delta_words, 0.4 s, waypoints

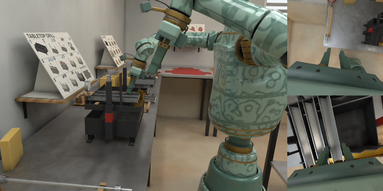R -60 275 1090, -31 95 3, 9 0 100, 42. L 29 96 622, -39 92 2, 20 7 98, 28. Base. Camera 484, 1 27 96, 100 -3 0

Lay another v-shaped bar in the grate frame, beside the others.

R right 55 up 37 away 39 tipaway 0 open 4 L right 1 near 1 tipaway 0
